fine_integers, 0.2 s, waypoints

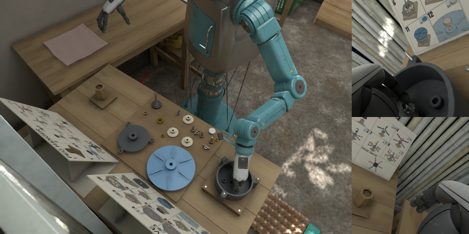R 475 -159 311, 0 0 -100, 100 0 0, 96, tips 15 -12 123, 21 106 124, 4 106 125. L 336 614 55, 5 4 -100, -51 -86 -6, 4, tips 18 -32 107, 18 -59 108, 6 -44 63. Camera 709 821 973, -28 -51 -81, -88 48 1
47547,-15851,31078,22215,22211,-1,9600,1504,-1201,12308,2121,10563,12425,405,10632,12533,33638,61432,5457,-29755,8184,-585,405,1771,-3248,10652,1815,-5906,10825,622,-4400,6331

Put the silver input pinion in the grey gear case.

47549,-15853,31075,22231,22196,-1,9600,1500,-1198,12309,2123,10560,12426,403,10630,12534,33639,61431,5001,-29746,8183,-595,0,1777,-3624,10493,1920,-5349,10560,620,-4402,6321
